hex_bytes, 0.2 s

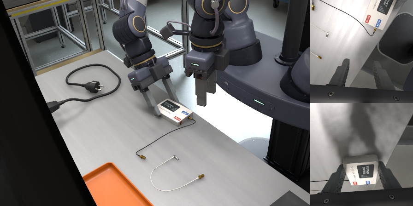R -16 554 744, 35 86 -36, 72 -1 69, 59. L 81 450 636, 1 100 -1, 50 1 87, 44. Camera 1422, -5 59 81, 100 8 0

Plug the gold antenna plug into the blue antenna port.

78174384676F8057148C9800800800800800800994
